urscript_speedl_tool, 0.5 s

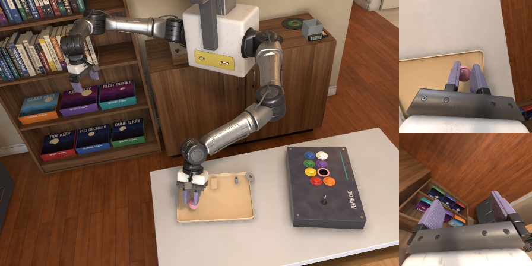R -547 770 1232, 1 100 -2, -43 -2 -90, 94. L -119 959 743, -13 89 -43, -96 0 29, 23. Base. Camera 1860, -6 66 75, 100 10 0

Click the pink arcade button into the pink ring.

speedl(in_tool([0.000, 0.000, 0.000, 0.00, 0.00, 0.00]), a=5) # right
rq_move(0) # right
speedl(in_tool([-0.083, -0.203, -0.083, 0.08, -0.01, -0.19]), a=5) # left
rq_move(222) # left
set_base([0.000, 0.000, 0.000])
